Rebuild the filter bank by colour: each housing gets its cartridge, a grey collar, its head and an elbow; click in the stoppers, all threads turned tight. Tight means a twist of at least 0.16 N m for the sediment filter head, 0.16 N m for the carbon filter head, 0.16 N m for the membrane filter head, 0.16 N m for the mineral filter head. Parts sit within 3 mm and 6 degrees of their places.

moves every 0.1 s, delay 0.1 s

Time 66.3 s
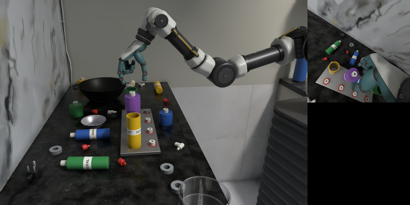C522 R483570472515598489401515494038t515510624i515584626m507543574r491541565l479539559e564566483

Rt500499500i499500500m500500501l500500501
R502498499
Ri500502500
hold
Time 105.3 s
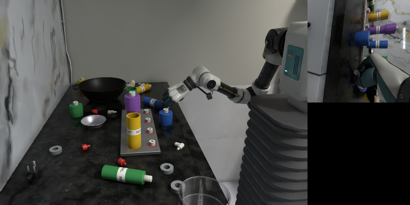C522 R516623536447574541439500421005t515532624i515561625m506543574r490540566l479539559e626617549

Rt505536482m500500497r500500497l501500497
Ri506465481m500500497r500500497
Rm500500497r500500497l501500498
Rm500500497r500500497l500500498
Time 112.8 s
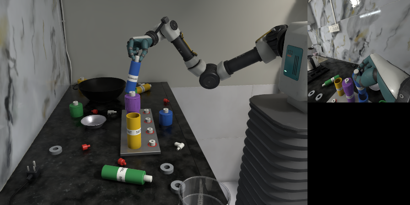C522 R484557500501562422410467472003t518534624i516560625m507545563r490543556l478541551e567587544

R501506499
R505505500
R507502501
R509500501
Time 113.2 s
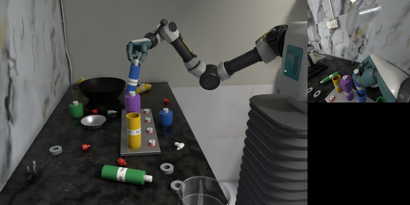C522 R484561500502565424409470472003t518534624i516560625m507545563r490543556l478541551e568588543

R508499501
R504500500501500498500
R498501498502500496500
R493501496502500493500
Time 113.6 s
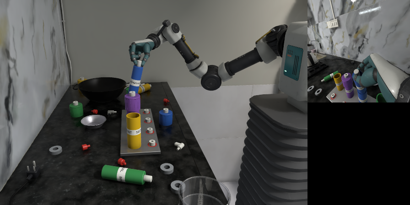C522 R486562501502565424409470472003t517534624i516560625m507545563r490543556l478541551e569589545

R489503495502500492500
R487502495503500491500
R487503495503500491500
R488504495503500491500
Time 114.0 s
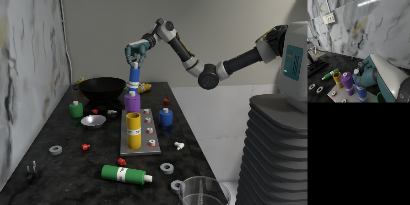C522 R482564499509567426406481471003t517535624i516560625m507545563r490543556l478541551e564586539

R490506496503500493500
R494506497502500495500
hold
hold
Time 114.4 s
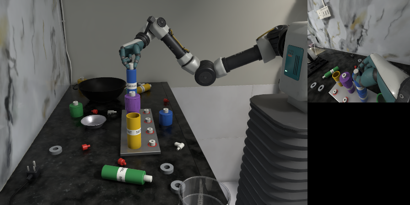C522 R478564498516568428405491470002t519535624i516560625m507545563r490543556l478541551e559580534

hold
R501505499
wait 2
R501517499
R501530499
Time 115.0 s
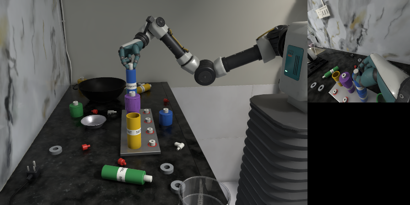C522 R478564498516568428405492470002t519535624i516560625m507545563r490543556l478541551e559580534

R502540499
R502540499
R502538499
R502536499
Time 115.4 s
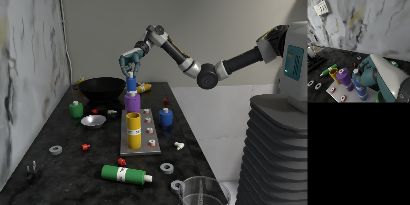C522 R478575498516568428405491470002t520535624i516560625m507545563r490543556l478541551e562585534

R502534499
R502532499
R502530499
R501528499
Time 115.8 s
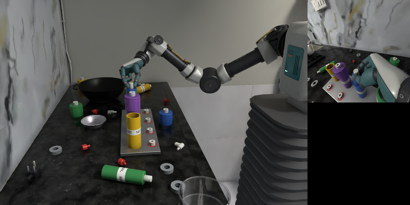C522 R478585498516568428405491471002t520535624i516560625m507545563r490543556l478541551e565590534

R501527499
R501525498
R502521498
hold
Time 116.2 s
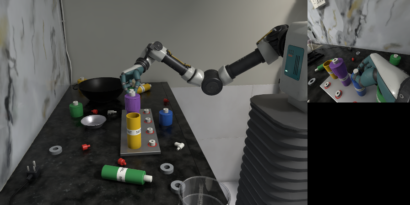C522 R478591498515567428405490470002t521535624i517560625m507545563r490543556l478541551e567592534

R501516498
R501510498
R501505498
R501501498
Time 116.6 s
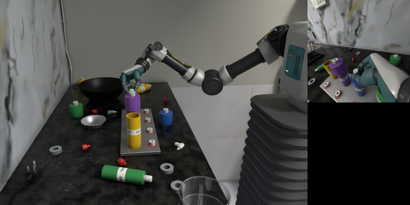C522 R478591498515567428405490471002t521535623i517560625m507545563r490543556l478541551e567592534

R501500498
hold
hold
Rt500519493i503481492
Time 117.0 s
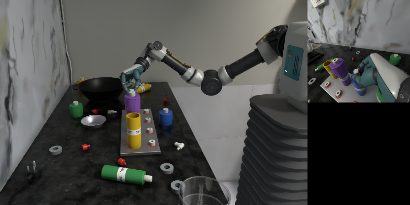C522 R478591498516568428405492471003t520534624i516560625m507545563r490543556l478541551e567592534

R501500499t501500500i500499500
R501499499t500498500i500502500
R502498499t500497500i500504500
R502492503t498492500i499508500m500500502r500499502l500499501
R502485510500501500500t496492500i499508500m500500506r500497503l500499503
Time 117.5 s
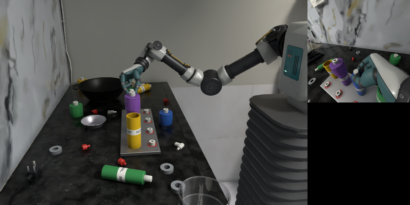C522 R478591498517568429405492470008t520531624i517563625m507545563r490543556l478541551e567592534

R503480524500504500500t496495500i499504500m500498507r500499505l501498506
R506483539501507500500t497499500m500499507r500499504l500500504
R510495553501511499500m500500505l500500502
R514506560501513499500t499498500i500503500m500500502r500500502l500500502
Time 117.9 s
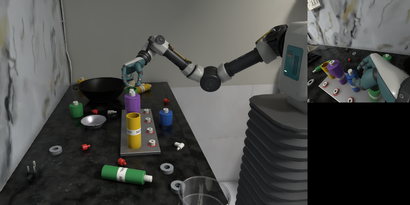C522 R478585510512569428403493477016t516524624i516569625m507543571r490541561l478540556e568590541

R516513564501515498500m499500502r500500502
R516514564501515499500r500500502
R516514563501515499500r500500502l501500502
R516514564501515498500r500500502
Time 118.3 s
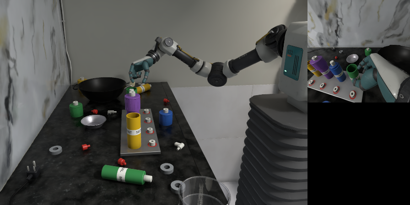C522 R483590535499569428400495497020t515522624i516572625m506543574r490541563l478539558e581590561

R515513563501515498500r500500502
R515514564501515498500l500500501
R516514565502515499500
R516514564502515499500
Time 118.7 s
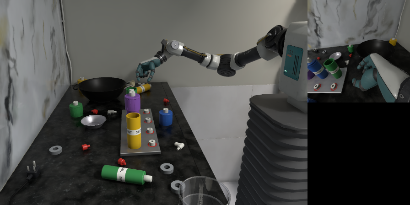C522 R488597562486571431402497518020t515522624i516572625m506543574r490541566l479539559e596582579

R516513563501515499500
R515514563501515498500
R515514564502515498500
R515514563502515498500
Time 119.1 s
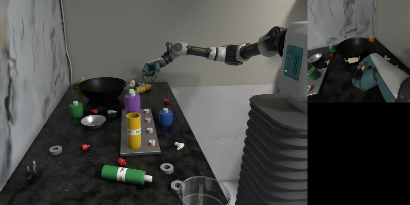C522 R493603588473572436407499537020t515522624i516572625m506543574r490541566l478539560e607571589

R516514564502516499500
R515514561501515499500
R514515554501514499500
R511516542501510498500
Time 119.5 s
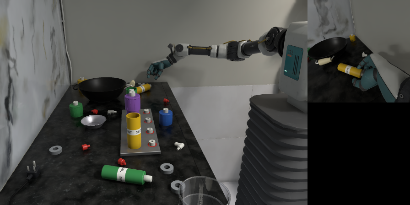C522 R497609614462573444417499556020t515522624i516572625m506543574r490541566l478539560e609567591

R507517525501506499500
R504517510501503499500
R502511500
hold
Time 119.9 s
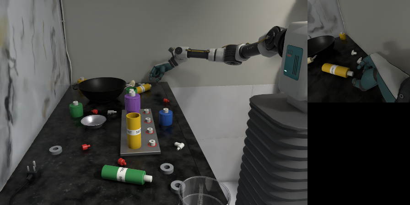C522 R499617624459575448422500562020t515522624i516572625m506543574r490541566l478539560e606571589

R501498498
hold
hold
hold
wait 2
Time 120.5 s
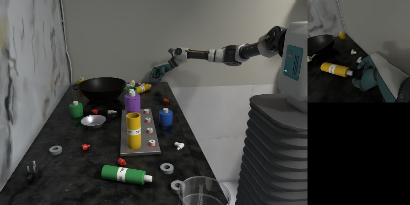C522 R499617624459575448422500562020t515522624i516572625m506543574r490541566l478539560e605572588

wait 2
R497500495500500501500t500502500i500497500
R492504491t500508499i500492499m500500499l500500499
R488508486499499501500t499502500i499498500m500501500l501500500
R486510485t501509498i501491498m500500499r500500499l501500499
R488509486t500501501i500498501m500500501r500499500l500500501
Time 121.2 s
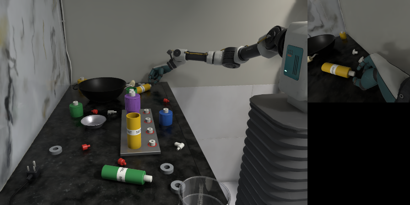C522 R496619621459574447421500562013t515527624i516567625m506543573r490541566l479539559e602575586

R493508489t500501501i500498501
R498504494t499500501i499499501r500500501
Rt500504500i500495500
R501497498t500505500i500494500
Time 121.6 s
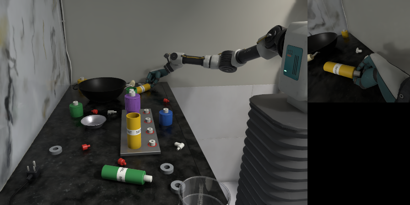C522 R492623617459574447421500561010t515529624i516565626m506543574r490540566l478539560e598578582

Rt500504500i500494500
Rt500507498i501492497l501500499
Rt502521492i504478491m500500497r500500497l501500498
Rt505534483i507467482l501500497
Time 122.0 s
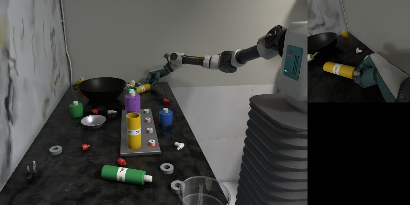C522 R492623617459574447421500561005t515531625i515560626m506543574r490540566l479539560e598579582

Rt505537481i507465480m500500497r500500497
Ri507464480m500500497r500500497l500500497
Rt505536482m500500497r500500497
Rm500500497r500500497l500500498
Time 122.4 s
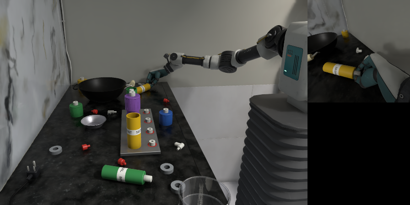C522 R492623617459574447421500561002t515534624i516560625m506544571r490540562l479540557e598579582

Rm500500497r500500497l500501498
hold
R503497498m500500497r500501497l500501498
hold
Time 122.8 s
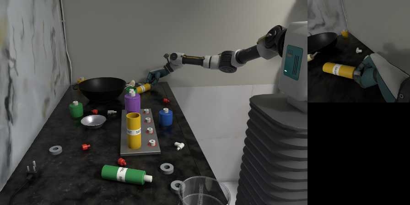C522 R492623617459574447421500561002t515534624i516560625m506544567r490540559l479540554e598579582

Rm500500497l500501498
Rm500501498r499501499
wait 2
R504489501m500500499r500502499
R506479505
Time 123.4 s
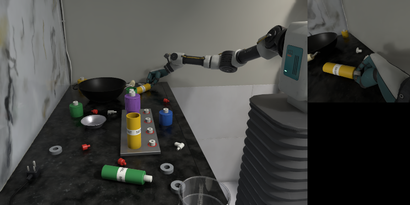C522 R492623617459574447421500561003t515534624i516560625m506545563r490542556l478542551e599578582

R510465510
R513455512501499500500
R513444509504496500500
R509438501507491499500
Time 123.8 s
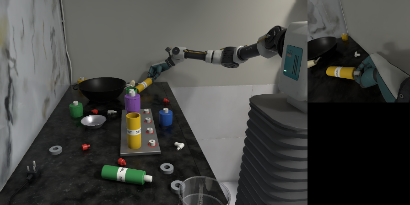C522 R495612621459574447421500561003t514534624i516560625m506545563r490543556l478542551e603572587

R501441487512485498500
R493449475517481498500
R488456468520480498500
R488457467521480499500
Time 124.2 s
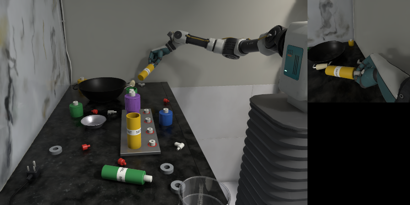C522 R496591618469583453411493545003t514534624i516560625m506545563r490543556l478542551e603563590

R488456467522481500500
R489456466523483500500
R489455465523484501500
R489454463524485502500
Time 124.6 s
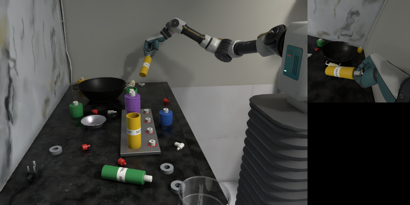C522 R491575606480595475403484517003t514534624i516560625m506545563r490543556l478542551e593565585

R488452461526487502500
R488450459528489503500
R487448458528491503500
R487448458527493504500
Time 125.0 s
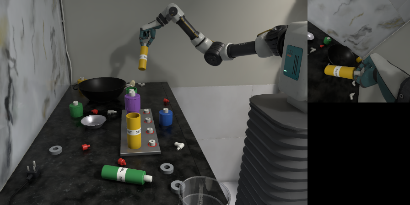C522 R486557593478597506403479492003t514534624i516560625m506545563r490543556l478542551e577567574

R489451461524496504500
R491459467519499503500
R494469476514500503500
R496479484509500502500
